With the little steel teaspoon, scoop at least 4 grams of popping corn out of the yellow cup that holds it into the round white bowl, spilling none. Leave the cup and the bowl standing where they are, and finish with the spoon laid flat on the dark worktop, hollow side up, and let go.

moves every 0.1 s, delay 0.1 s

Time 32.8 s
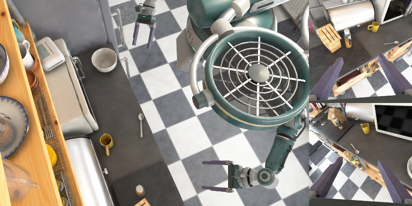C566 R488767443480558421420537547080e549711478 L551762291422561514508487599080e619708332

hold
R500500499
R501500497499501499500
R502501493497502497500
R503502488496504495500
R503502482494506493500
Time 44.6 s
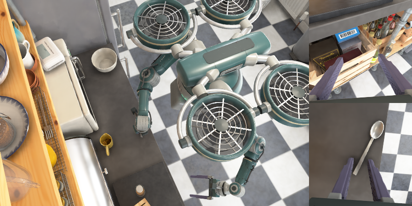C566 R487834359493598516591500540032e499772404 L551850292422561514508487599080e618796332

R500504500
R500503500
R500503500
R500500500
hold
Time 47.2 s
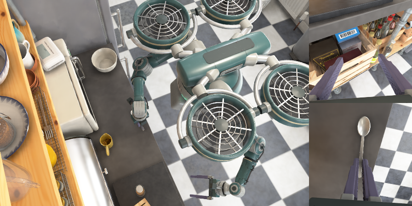C566 R486828367498600501585501553007e490774419 L551850292422561514508487599080e618796332

R500500500500461499500
R500500500501456500500
R500499500500454501500
R500500500500453500500
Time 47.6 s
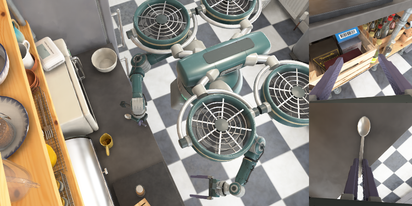C566 R486828368500600500537500593007e488771423 L551850292422561514508487599080e618796332

R500500500500453500500
R500500500500453500500
R500500500500453500500
R499500500500453500500
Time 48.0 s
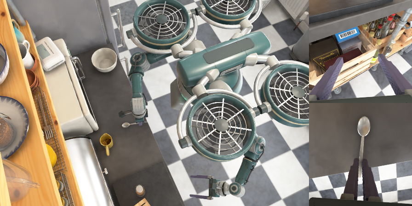C566 R486828368500600500480500598007e487770423 L551850292422561514508487599080e618796332

R500500500500457500500
R500500501499463501500
R498503508498471502500
R496506517496477504500
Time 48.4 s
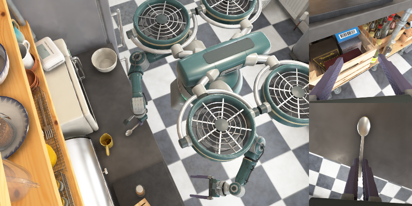C566 R486828369498600498427500569007e486768425 L551850291422561514508487599080e618796332

R494508525494480505500
R494508527493482505500
R494510523493485504500
R496512516494488503500
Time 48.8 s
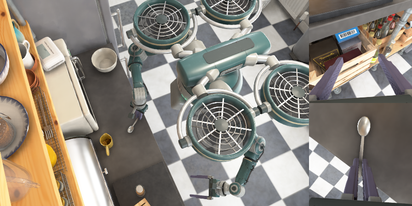C566 R483831378494599489413500550007e484769437 L551850292422561514508487599080e618796332

R498511508496493502500
R500508503498497501511
R500504500
R500502500
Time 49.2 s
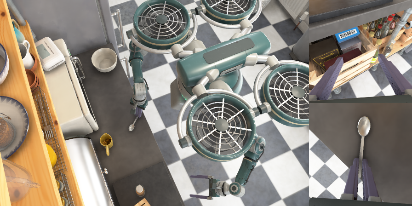C566 R483835381492598484409500542007e485771446 L551850292422561514508487599080e618796332

hold
hold
hold
hold
R500499500495500502500
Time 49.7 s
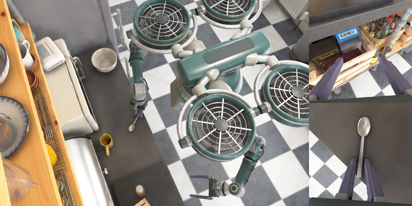C566 R483835381492598484409500542018e485771446 L551850292422561514508487599080e618796332

R500499500490500505500
R500498501485500507500
R501497500483500508500
R500497500481500509500
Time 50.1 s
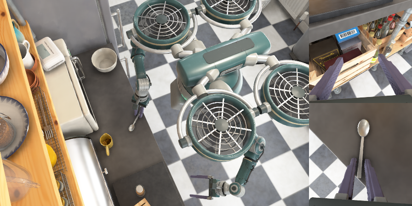C566 R483834381484593466409500542018e488773456 L551850292422561514508487599080e618796332

R500498500481500509500
R500499501481500509500
R500499501482500509500
R499499501485500507500
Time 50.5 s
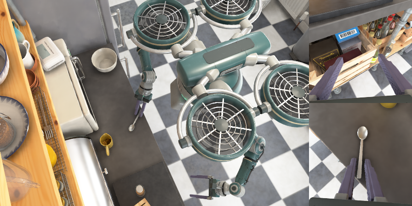C566 R483834381475580446409500542018e493775466 L551850292422561514508487599080e618796332

R500499500488499506500
R500499498490499504500e520515514
R501500500492500504500e529524514
R500501502492500504500e537529513
